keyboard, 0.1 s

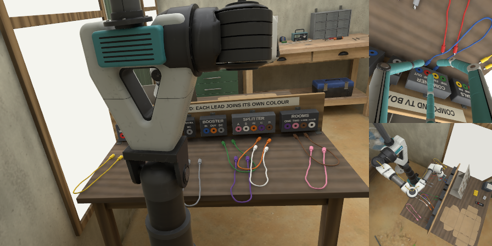R -132 467 1092, -9 97 24, -98 -13 15, 32, tips 0 -23 199, 19 11 200, -19 11 200. Base. Camera 616, -5 40 92, 99 11 0

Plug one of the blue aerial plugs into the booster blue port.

> a1 B -3 22 0.0
